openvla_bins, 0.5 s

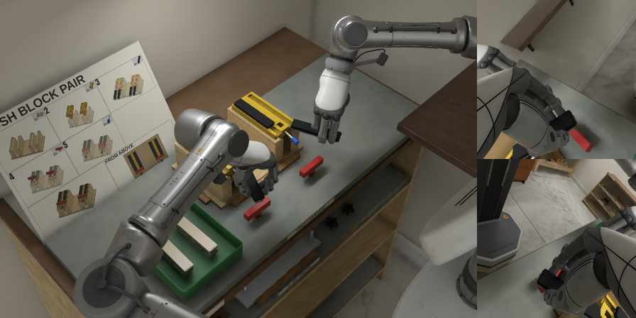R 215 -62 1401, -1 65 76, -37 71 -61, 19, tips 16 34 134, 24 69 135, 6 69 135, -11 43 71. L 36 65 1287, 0 66 75, -93 27 -23, 19, tips 16 -34 134, 26 -69 135, 7 -69 135, -11 -43 71. Base. Camera 1127, -1 -67 -74

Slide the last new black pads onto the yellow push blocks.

110 140 117 128 171 176 10 128 128 128 128 128 128 128 128 128 128 128 128 145 116 139 126 86 79 11 128 128 128 128 128 128 128 128 128 128 128 128 128 128 128
